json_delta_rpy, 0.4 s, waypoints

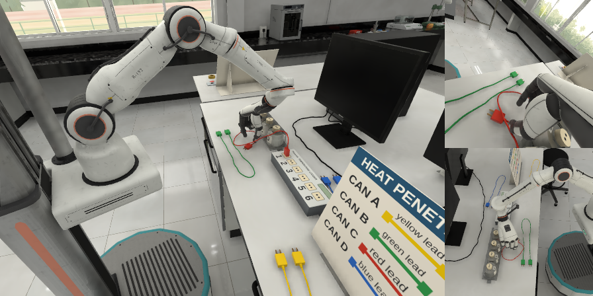R 650 31 34, 0 0 -100, -14 99 0, 24, tips 21 35 177, 21 98 178, 9 61 106, -14 57 94, -30 55 84. Camera 75 -687 590, 42 71 -56, 85 -53 -4

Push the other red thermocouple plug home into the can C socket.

{"arm": {"position": {"x": -17.7, "y": -26.4, "z": -4.6}, "rotation": {"roll": -1.2, "pitch": 9.4, "yaw": -0.3}, "grip": 0.18, "thumb": {"thumb_x": 0.1, "thumb_y": -0.1, "thumb_z": 0.0}, "index": {"index_x": -0.3, "index_y": -0.3, "index_z": 0.0}, "middle": {"middle_x": -0.1, "middle_y": 0.0, "middle_z": 0.1}, "ring": {"ring_x": -0.1, "ring_y": -0.2, "ring_z": -0.9}, "little": {"little_x": 0.3, "little_y": 0.4, "little_z": -0.2}}}
